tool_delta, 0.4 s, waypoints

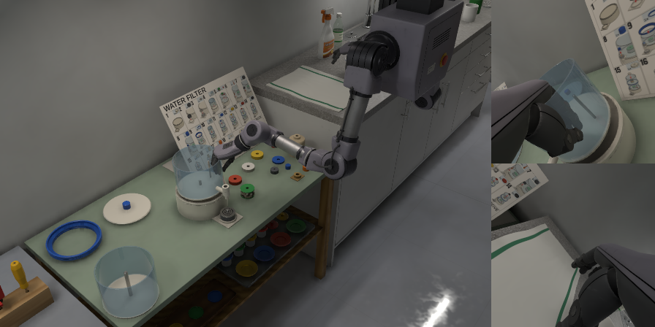R 426 929 2098, 2 95 32, -78 -18 60, 96, tips 15 -12 123, 26 105 124, 5 106 125, -16 106 122, -40 102 103. L -120 1078 1524, -18 98 0, 98 18 -9, 0, tips 16 -39 123, 21 -52 126, 5 -50 124, -11 -49 122, -31 -60 108. Base. Camera 1245, -2 57 82, 100 3 0

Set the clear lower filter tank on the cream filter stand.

R501500500500500500500 L506504502502500498501t506457471i498530482m500508495r501510494l499500500 B500500500
